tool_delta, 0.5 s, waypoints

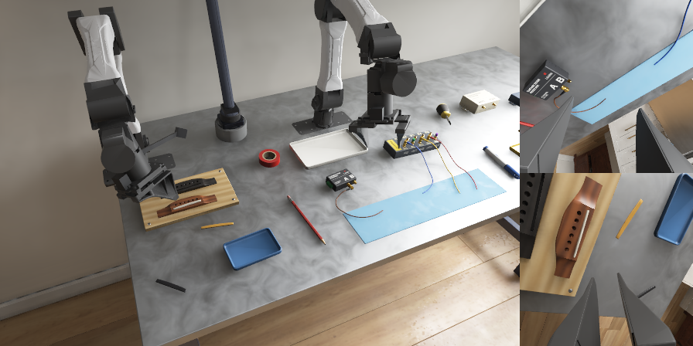R -206 599 569, 29 94 -19, 79 -35 -50, 26. L 315 576 725, 12 93 -36, 88 -27 -39, 75. Camera 699, 0 68 73, 100 0 0

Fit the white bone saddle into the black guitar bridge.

R538489530512517561486
